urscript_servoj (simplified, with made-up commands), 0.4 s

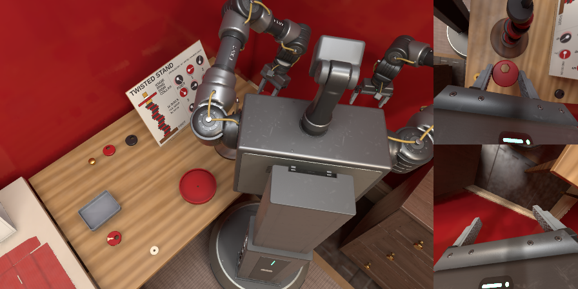R joints 99 44 -114 104 -72 2 150, 505 -329 187, 0 0 -100, 0 100 0, 110. L joints 110 -2 -123 97 -71 34 139, 434 100 238, -29 27 -92, 67 74 1, 54. Torso joints 744. Base. Camera -400 162 1210, 50 9 -86, 16 -99 -1
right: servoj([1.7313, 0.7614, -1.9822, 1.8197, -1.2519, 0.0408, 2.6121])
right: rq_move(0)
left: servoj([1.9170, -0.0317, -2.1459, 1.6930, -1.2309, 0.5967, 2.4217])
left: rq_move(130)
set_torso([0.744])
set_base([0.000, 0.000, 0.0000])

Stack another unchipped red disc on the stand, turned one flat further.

right: servoj([1.7318, 0.7611, -1.9820, 1.8217, -1.2524, 0.0396, 2.6142])
left: servoj([2.1670, 0.0891, -2.1054, 1.9927, -1.2094, 0.6945, 2.4025])
left: rq_move(151)
set_base([0.000, 0.000, 0.0001])
